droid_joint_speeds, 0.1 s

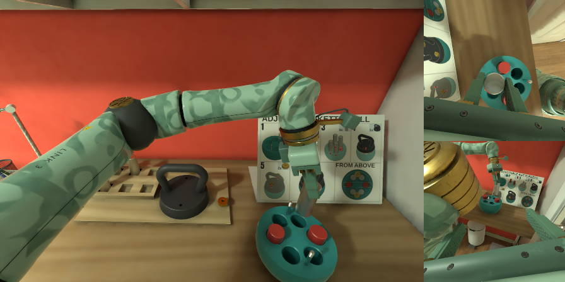R joints -42 -2 112 138 -63 121 -114, 108 -347 282, 80 57 -19, 59 -72 35, 110. L joints 109 11 -85 78 -102 90 -50, 540 -66 211, 0 -41 -91, -100 1 -1, 35. Torso joints 244. Base. Head 22 31. Camera 191 33 501, 79 32 -52, 37 -93 0

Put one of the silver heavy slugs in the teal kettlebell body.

[0.00, -0.01, 0.01, 0.00, 0.00, 0.01, -0.01, 0.00, -0.21, 0.05, -0.05, 0.08, -0.05, -0.19, 0.02, 0.75, 0.000, 0.000, 0.000, 0.00, 0.00, 0.00]
